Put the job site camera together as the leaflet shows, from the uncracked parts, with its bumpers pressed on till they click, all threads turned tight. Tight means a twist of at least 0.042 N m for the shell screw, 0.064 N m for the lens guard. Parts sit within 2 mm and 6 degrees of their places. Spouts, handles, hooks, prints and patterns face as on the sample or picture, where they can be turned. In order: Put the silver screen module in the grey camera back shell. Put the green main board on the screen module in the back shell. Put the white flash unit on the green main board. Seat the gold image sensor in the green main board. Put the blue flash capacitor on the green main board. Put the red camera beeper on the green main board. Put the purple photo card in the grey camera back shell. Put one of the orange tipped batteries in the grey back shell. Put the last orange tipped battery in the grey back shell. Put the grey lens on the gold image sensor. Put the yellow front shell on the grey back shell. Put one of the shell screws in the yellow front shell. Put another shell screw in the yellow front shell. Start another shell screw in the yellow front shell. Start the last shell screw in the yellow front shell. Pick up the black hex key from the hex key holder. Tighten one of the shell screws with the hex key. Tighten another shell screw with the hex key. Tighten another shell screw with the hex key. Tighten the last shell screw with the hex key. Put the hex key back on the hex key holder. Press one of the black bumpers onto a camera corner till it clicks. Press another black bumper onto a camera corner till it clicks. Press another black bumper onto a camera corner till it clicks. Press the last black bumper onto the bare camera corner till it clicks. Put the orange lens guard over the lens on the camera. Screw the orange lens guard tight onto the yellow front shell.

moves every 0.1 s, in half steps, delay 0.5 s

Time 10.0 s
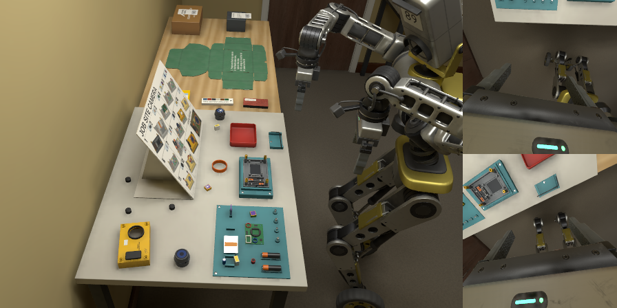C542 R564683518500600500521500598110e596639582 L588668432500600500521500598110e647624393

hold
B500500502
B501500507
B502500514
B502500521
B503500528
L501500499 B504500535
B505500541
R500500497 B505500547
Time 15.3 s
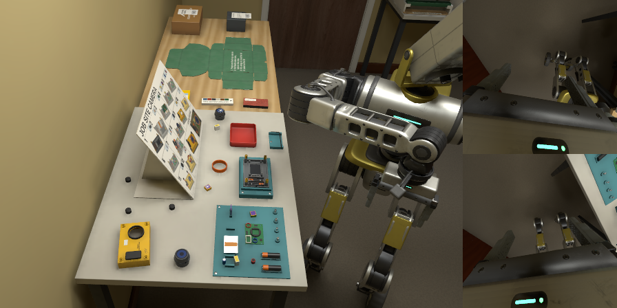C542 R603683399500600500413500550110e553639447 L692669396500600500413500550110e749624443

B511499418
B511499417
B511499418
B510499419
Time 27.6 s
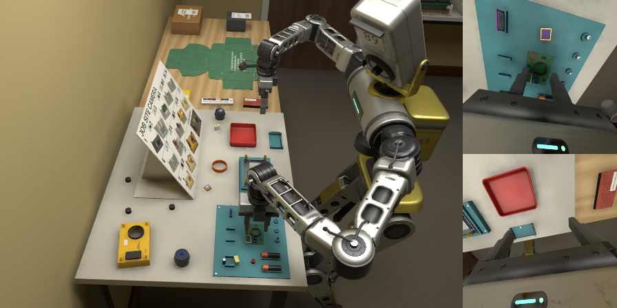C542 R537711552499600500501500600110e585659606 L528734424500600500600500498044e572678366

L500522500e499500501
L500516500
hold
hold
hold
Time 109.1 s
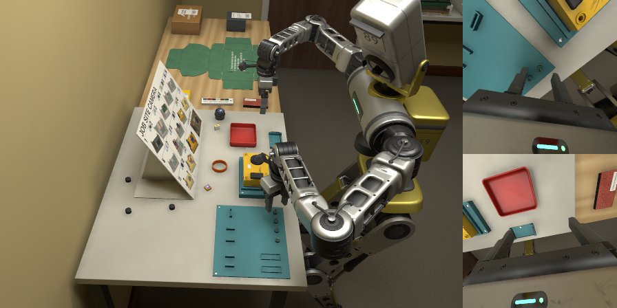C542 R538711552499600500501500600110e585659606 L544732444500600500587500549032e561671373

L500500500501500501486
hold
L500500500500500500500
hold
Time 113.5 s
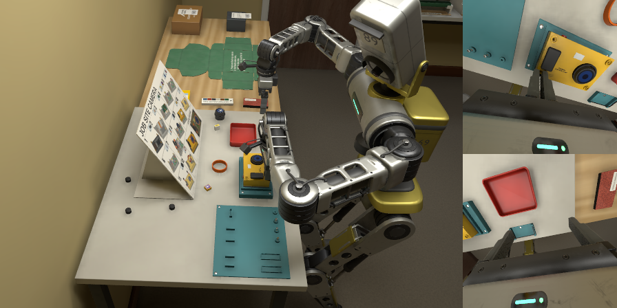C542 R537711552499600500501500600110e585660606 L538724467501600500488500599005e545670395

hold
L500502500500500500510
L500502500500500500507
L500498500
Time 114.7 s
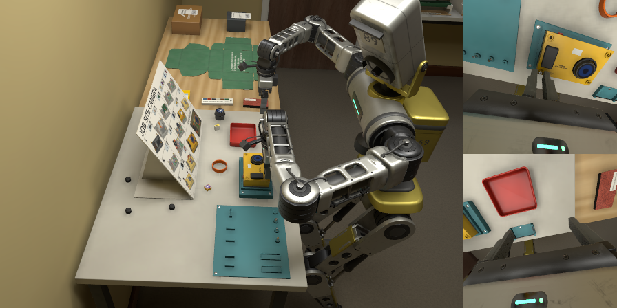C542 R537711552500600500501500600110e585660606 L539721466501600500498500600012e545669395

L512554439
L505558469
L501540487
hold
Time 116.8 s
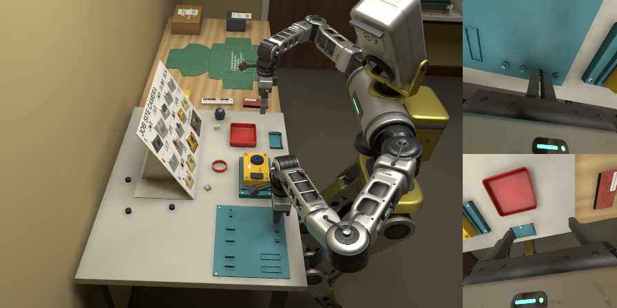C542 R537711552499600500501500600110e585659606 L544736435499600500501500600005e569673367

L492438511500494500500e487472504
L479430530501488499500e468468522
L463436553501484499500
L451456570499482499500
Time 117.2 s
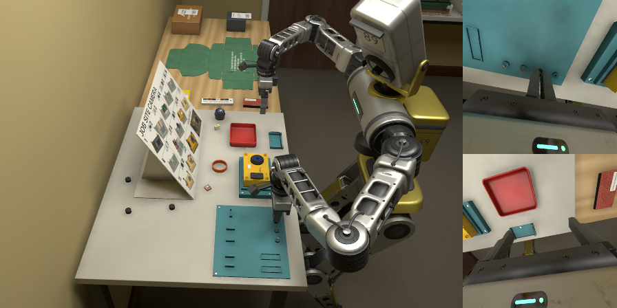C542 R537711552499600500501500600110e585659606 L544735435500600500501500600005e569673367

L445474580500480500500
L442490583500480500500
L442498583500482500500
L449510573501486501500
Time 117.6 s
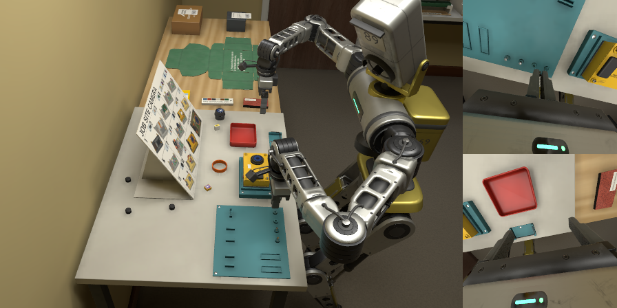C542 R538711552499600500501500600110e585659606 L541722439500600500494500600005e565668369

L461522554501490501500
L476524533501494501500
L490512513
hold
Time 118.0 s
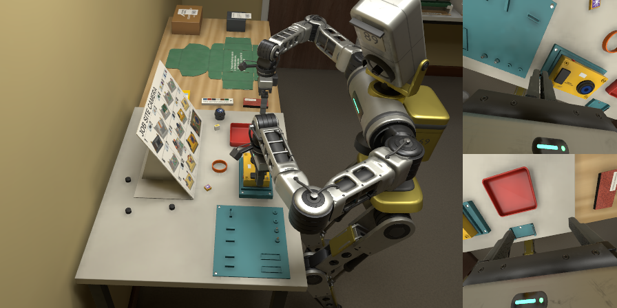C542 R538711552499600500501500600110e585659606 L529717457501600499480501598005e551666385

hold
hold
L500504500
L500508500
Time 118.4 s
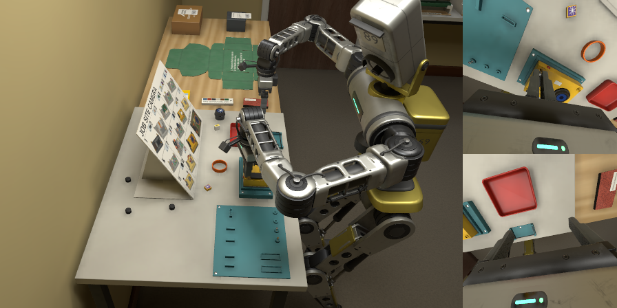C542 R537711552499600500501500600110e585659606 L522721467500600500473500596005e544668398

L500514500e500500500
L500518500
hold
L500504500
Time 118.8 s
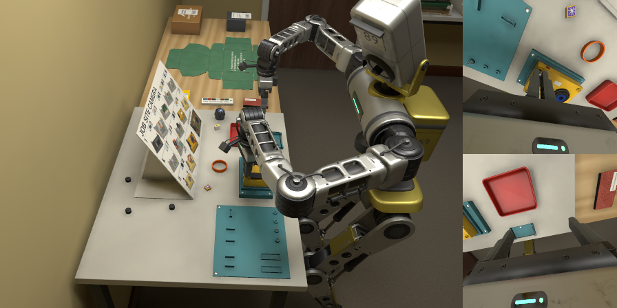C542 R537711552499600500501500600110e585659606 L522721467500600500473500596005e544668398

hold
hold
L500502500
L500506500
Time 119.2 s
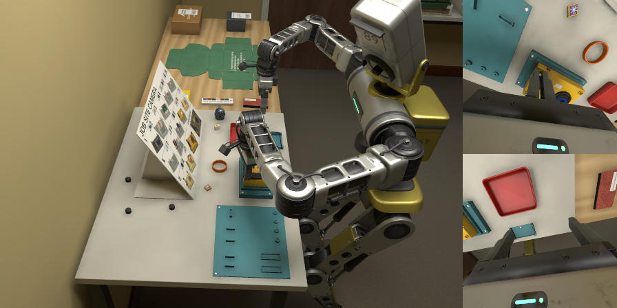C542 R537711552499600500501500600110e585659606 L522723467500600500473500596005e544669398

L500504500500508500500
L500502500500514500500
L500502500500510500500
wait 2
L500502500500500500510
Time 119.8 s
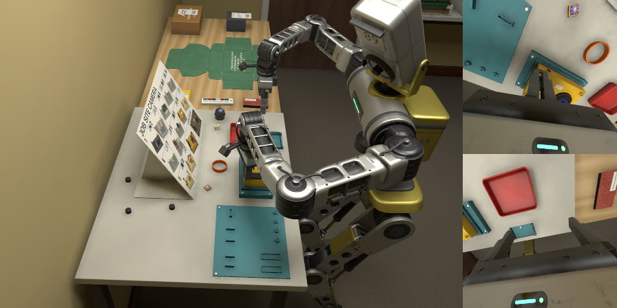C542 R538711552499600500501500600110e585659606 L522724467500600500474500597005e544669398

L500502500500500500507
hold
hold
L500494500
L500480500
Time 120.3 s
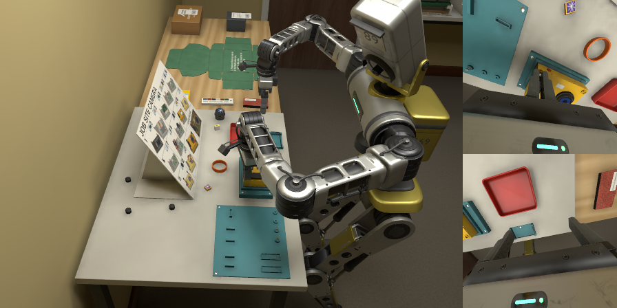C542 R538711552499600500501500600110e585659606 L522724467500600500480500598005e544669398

L508470486500492500500
L523466456500480500500
L539472429500466500500
L550486412500454500500
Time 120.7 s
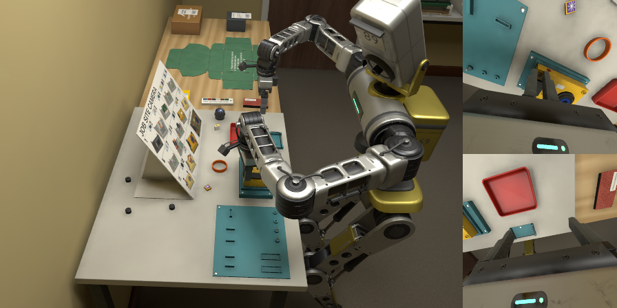C542 R537711552500600500501500600110e585659606 L522725467500600500480500598012e544669398

L554500404500446500500e564494411
L554508402499444499500
L552516403499444499500
L550532409499446499500
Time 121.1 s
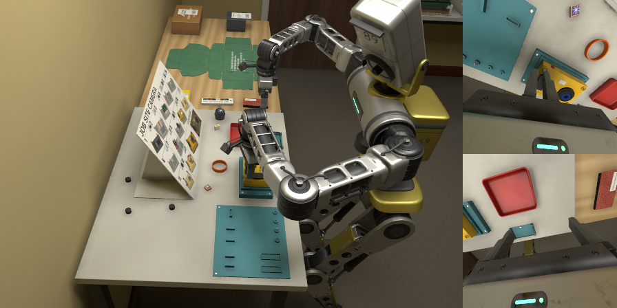C542 R537711552500600500501500600110e585659606 L524719463500600500473500596012e546667394

L540548427499454499500
L526562456500466500500
L512552479500480500500
L504526493
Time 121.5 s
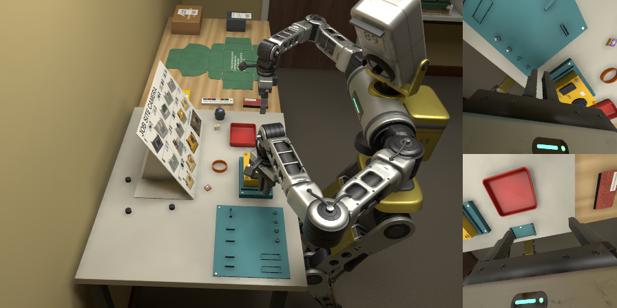C542 R537711552499600500501500600110e585659606 L535718443500600500439500579012e560666374

hold
hold
hold
L499508499500500500503
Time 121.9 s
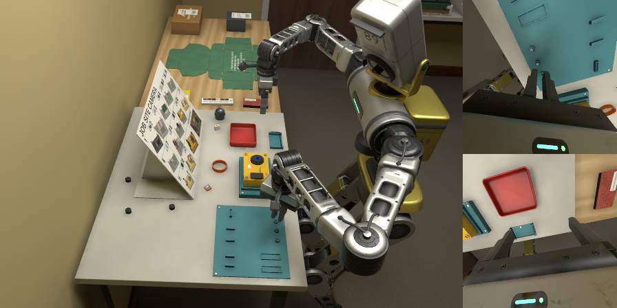C542 R538711552499600500501500600110e585659606 L544728427500600500415500553012e576669362

L497518497
L499522499
L500522500
L500514500
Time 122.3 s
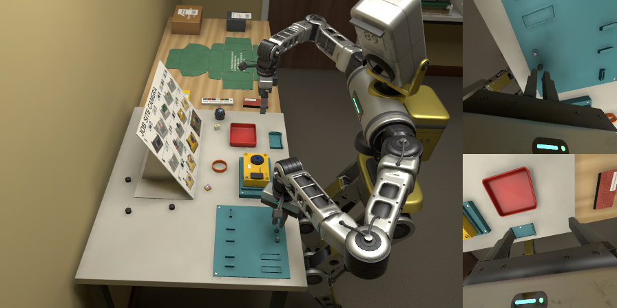C542 R537711552499600500501500600110e585659606 L544731426500600500414500551012e577670362

hold
L500500500
hold
L500500500500500500485
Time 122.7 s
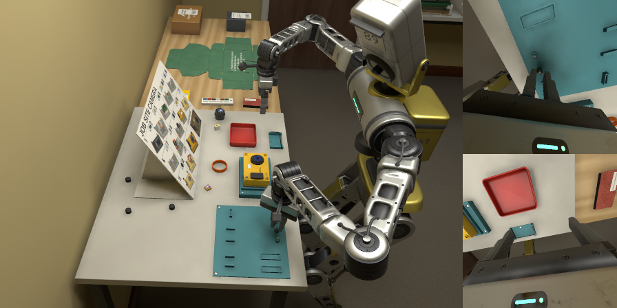C542 R537711552499600500501500600110e585659606 L544735426500600500414500551015e577671362

hold
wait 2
L500498500
L500488500
L500474503
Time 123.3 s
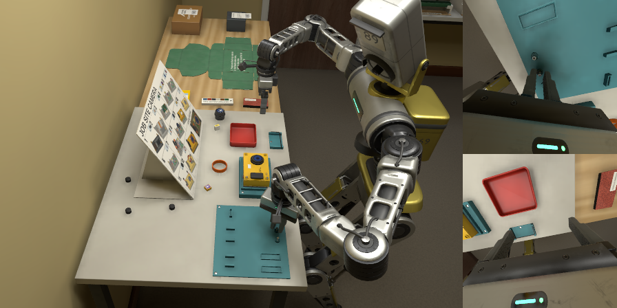C542 R537711552499600500501500600110e585659606 L544736426500600500414500551010e577672362

L497450509500498500500
L493430521500494500500e477472509
L485430547500492500500
L477442570499492499500
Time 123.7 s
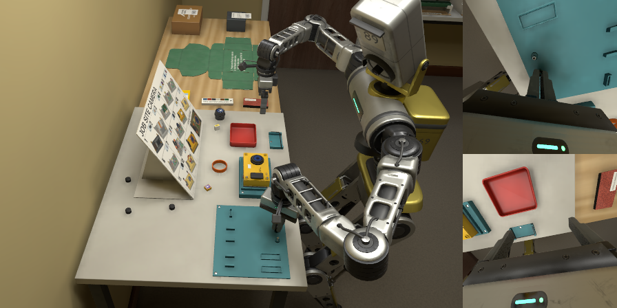C542 R537711552499600500501500600110e585659606 L544735426500600500414500551005e577672362

L471462587499490499500
L470482597500490500500
L467494599501490501500
L467496599501488501500
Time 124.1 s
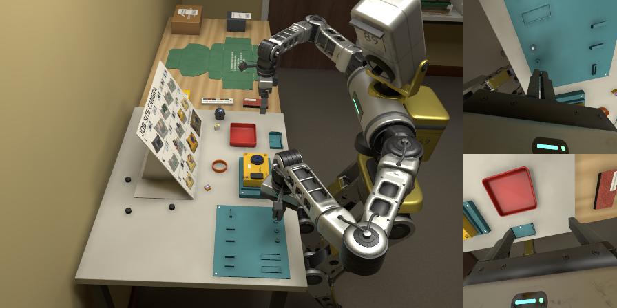C542 R538711552500600500501500600110e585660606 L543724429499600500412499548005e575668363

L467496599501488501500
L467496599501490501500
L469496598500490500500e460492592
L469498598500490500500e467490599
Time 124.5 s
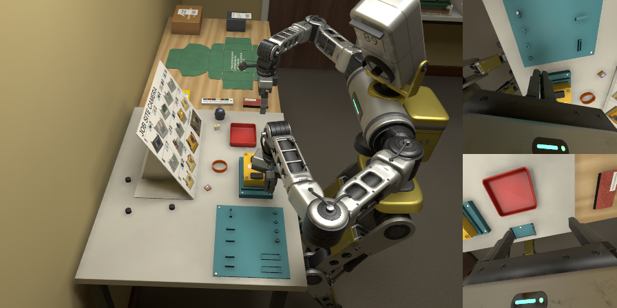C542 R537711552499600500501500600110e585660606 L537717449500600499409501542005e557666377

L467502599501490501500
L470510594501492501500
L476524571501494501500
L484532545501496501500
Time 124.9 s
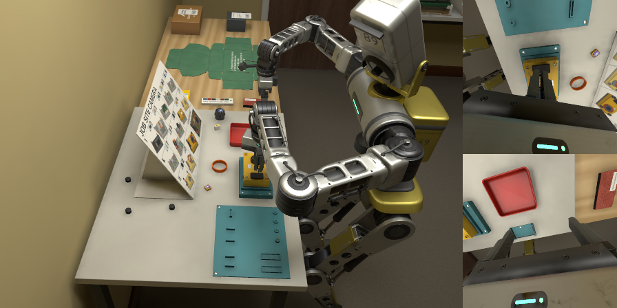C542 R537711552499600500501500600110e585660606 L530716471500600499406500534005e544666397

L492524520
L497508506
hold
hold
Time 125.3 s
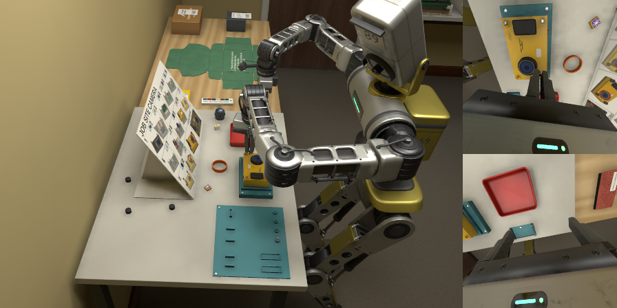C542 R537711552499600500501500600110e585659606 L524717491501600499404501527005e539665419

L500504500
L500508500
L500514500
L500516500
L501512499
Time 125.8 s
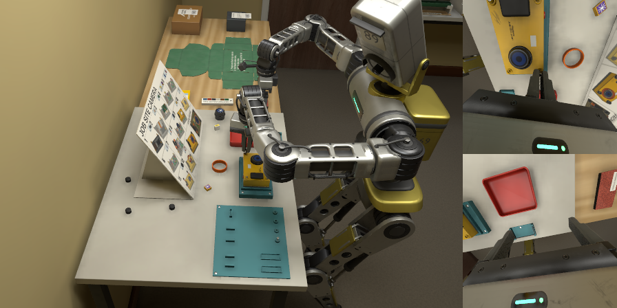C542 R537711552499600500501500600110e585659606 L522721496500600500403500526005e538668425

hold
hold
hold
L500502500
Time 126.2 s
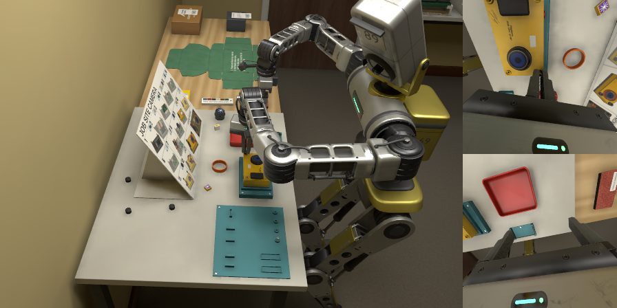C542 R537711552499600500501500600110e585659606 L522723496500600500403500526005e538669425

L500504500500508500500
L499504501500550500500
L497502500500594500500e499492501
L499502501500614500500
L499502501500618500500
L499502501500620500500
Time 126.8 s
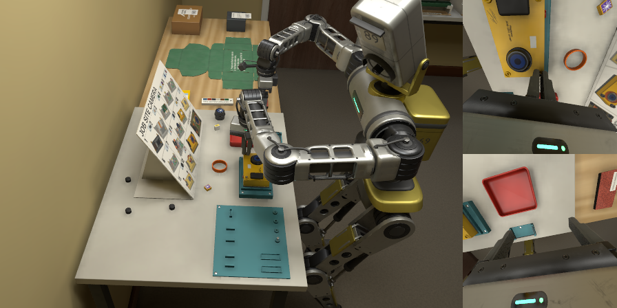C542 R537711552499600500501500600110e585659606 L522724495500600500403500526005e539669425

L499502501500618500500e500494500
L499502501500618500500
L499502501500618500500
L499502501500618500500e500492497
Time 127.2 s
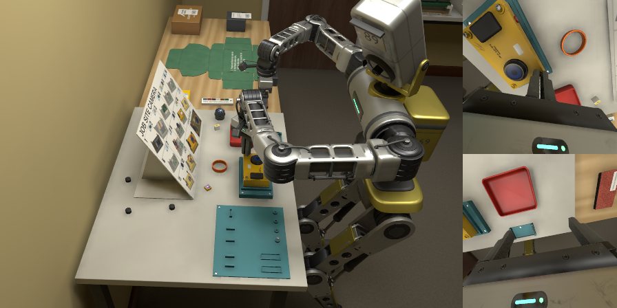C542 R538711552500600500501500600110e585659606 L522724496500600500434500575005e538669425

L499502501500620500500
L499502501500620500500
L500502500501618501500
L500502500501618501500
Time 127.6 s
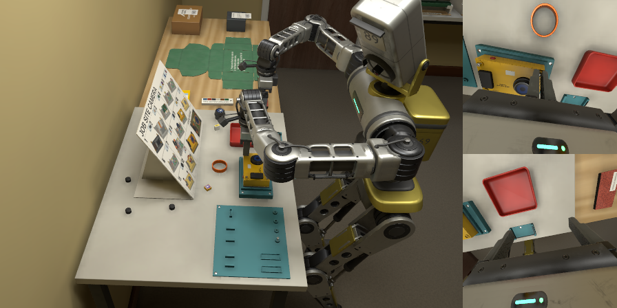C542 R538711552499600500501500600110e585659606 L522724496500600500517500599005e538668425

L500502500500618500500e500496500
L500502500500618500500
L500502500500618500500
L500502500500620500500e500498500
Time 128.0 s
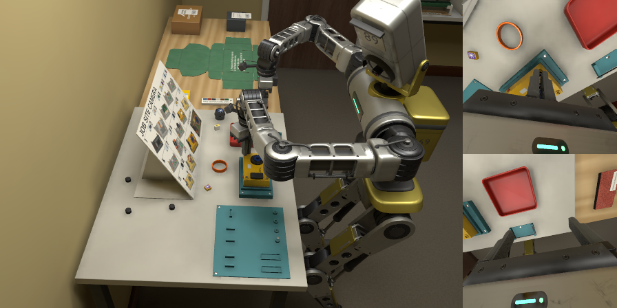C542 R538711552499600500501500600110e585659606 L522724496500600500587500548005e538667426

L500502500500620500500
L500502500500618500500
L500502500500618500500e500496500
L500502500500618500500
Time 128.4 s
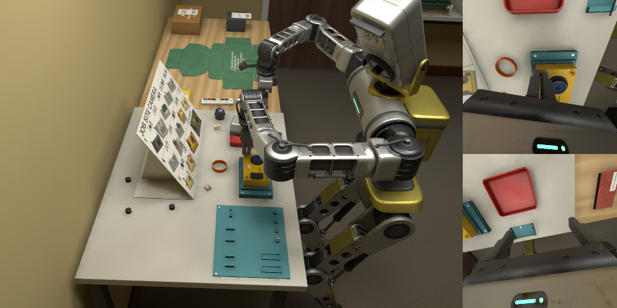C542 R537711552499600500501500600110e585659606 L522724496500600500593500463005e538667425

L500502500500618500500
L499502499500620500500
L499502499500612500500e500494497
L500502500500568500500
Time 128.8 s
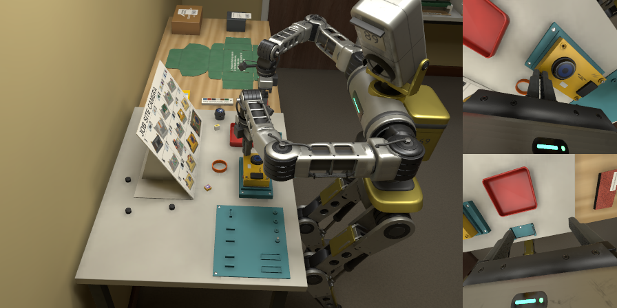C542 R538711552499600500501500600110e585659606 L522724496500600500529500404005e538666425

L500502500500524500500
hold
hold
L500502500500500500510
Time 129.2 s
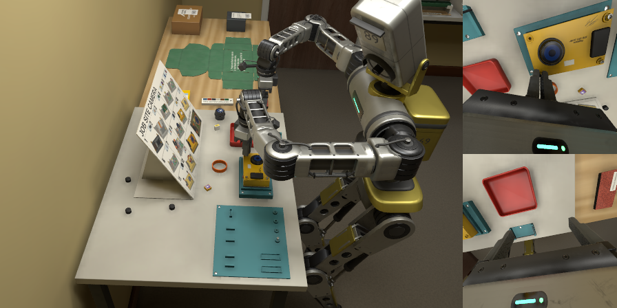C542 R538711552499600500501500600110e585659606 L522724496500600500444500417005e538666425

L500502500500500500507
hold
hold
L500498500
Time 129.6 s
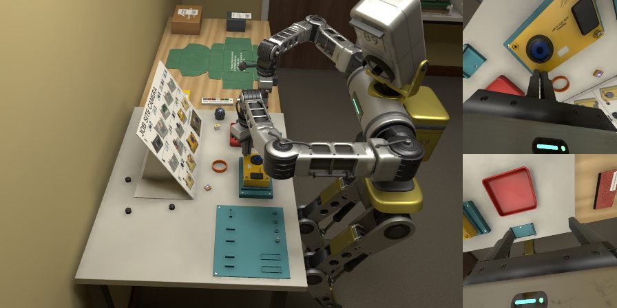C542 R538711552500600500501500600110e585660606 L522724496500600500421500439005e538665425

L500486500
L501472496500494500500
L507462473500472500500
L515460447500448500500
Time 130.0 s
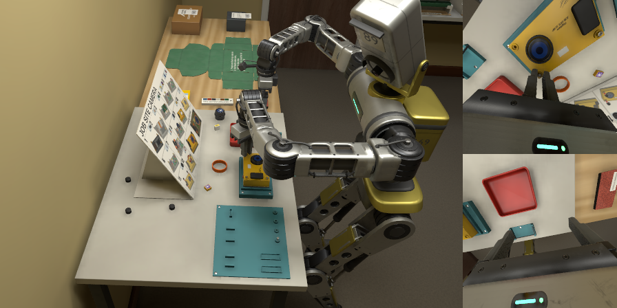C542 R537711552499600500501500600110e585660606 L522725495500600500421500439012e538665425

L520472428500430500500
L523488416500420500500e516488415
L523498416500416500500
L523502419499414499500
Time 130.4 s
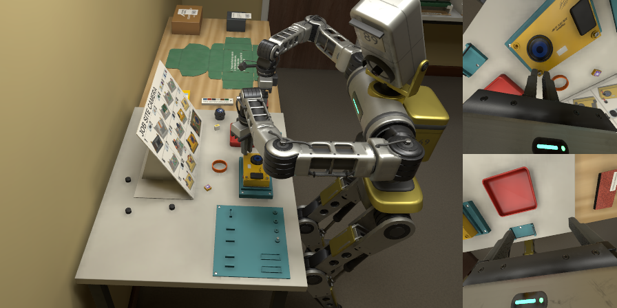C542 R537711552499600500501500600110e585660606 L523722495500600500422500437012e538664425

L523504422499414499500
L523504422500414500500
L522504423500416500500e537500430
L520504425499416499500e541496432
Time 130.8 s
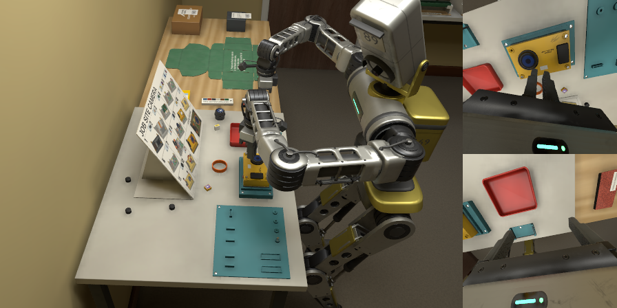C542 R537711552499600500501500600110e585660606 L526716481500600500460500408012e540661410

L519504426499414499500e546498433
L522502426499414499500e551500433
L522502423500416500500e557500438
L522504423500416500500e564500437
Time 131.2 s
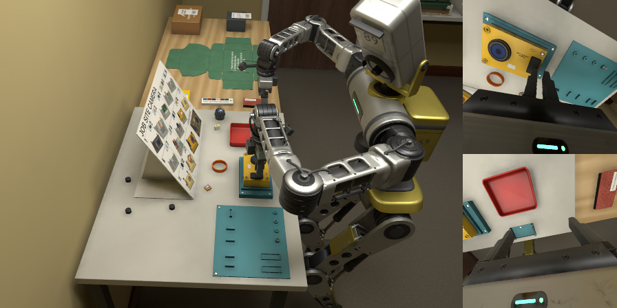C542 R537711552500600500501500600110e585660606 L531716463499600500524500403012e547661392

L522506423499414499500
L522510420499414499500
L522526420500416500500
L522542426500418500500
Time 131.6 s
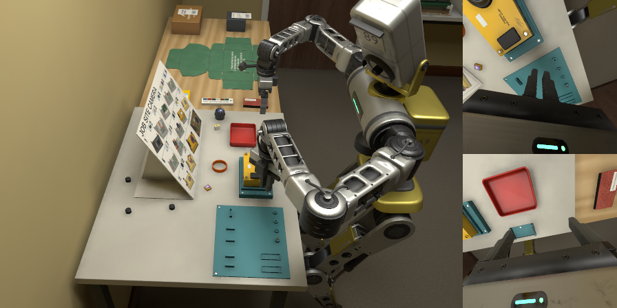C542 R537711552500600500501500600110e585659606 L535717449500600500572500431012e557661377

L515554447500432500500
L508558472499450499500
L503538489499474499500
L500514497500492500500
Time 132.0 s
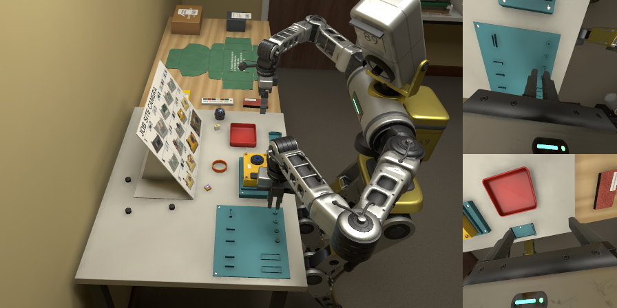C542 R537711552499600500501500600110e585660606 L541718429500600500600500496012e572662364

hold
hold
L500508500500500500503
L500516500
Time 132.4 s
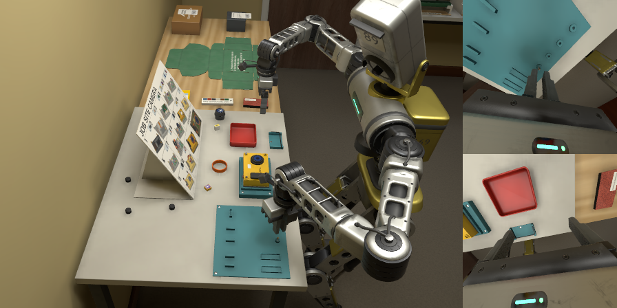C542 R538711552499600500501500600110e585660606 L544729418500600500589500546012e584666358

L500522500
L500522500
L500516500
hold
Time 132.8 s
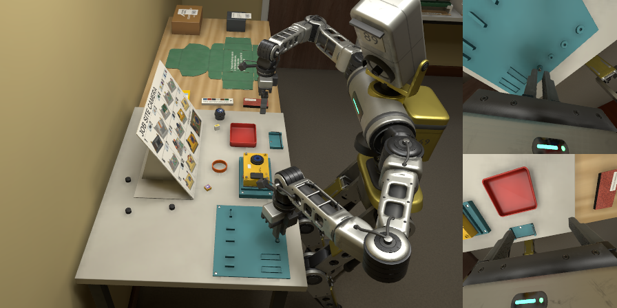C542 R538711552499600500501500600110e585660606 L544731417500600500587500549012e584666358

L500500500
hold
L500500500500500500485
hold
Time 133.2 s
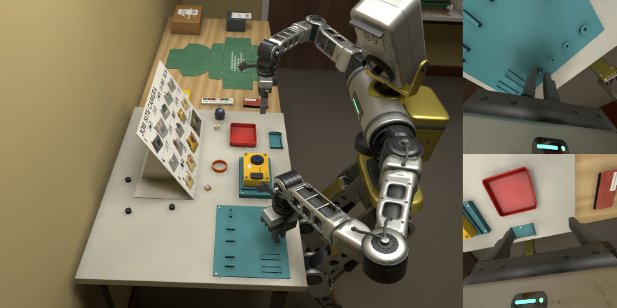C542 R537711552499600500501500600110e585660606 L544735417500600500587500549015e584667358

hold
hold
L500498500
L500488500
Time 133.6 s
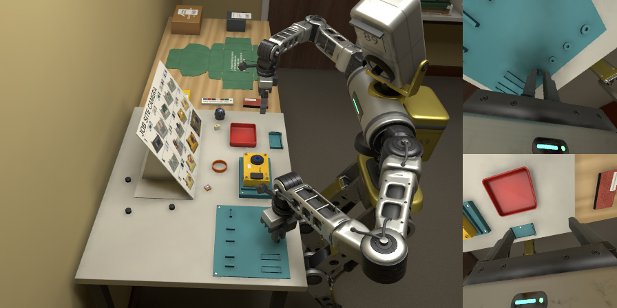C542 R537711552499600500501500600110e585660606 L544736417500600500587500549014e583668358

L500474500500498500500
L499446510500480500500
L498426525500460500500e480474506
L497428555500442500500
L494444584501430499500
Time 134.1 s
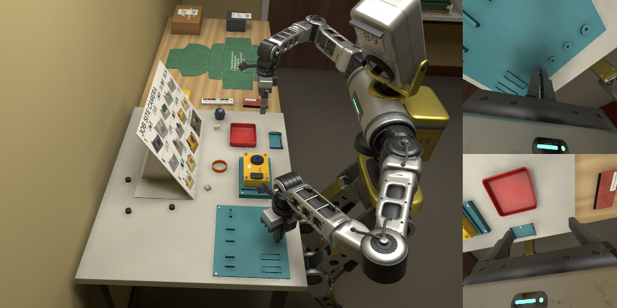C542 R537711552499600500501500600110e585660606 L544736417500600500587500549005e583668358

L491466601501422499500
L492484606500418500500
L493494610500414500500e408492583
L492496612501412499500e416492592
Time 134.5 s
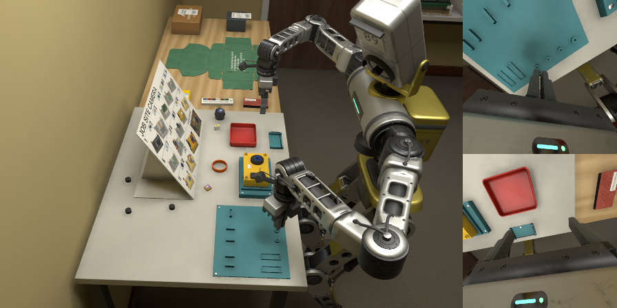C542 R538711552499600500501500600110e585659606 L544723421499600500575501566005e582664359

L492496612501412499500e426494599
L493498610501412501500e438494601
L493496610501414501500e449494601
L493496610501418501500e458498607
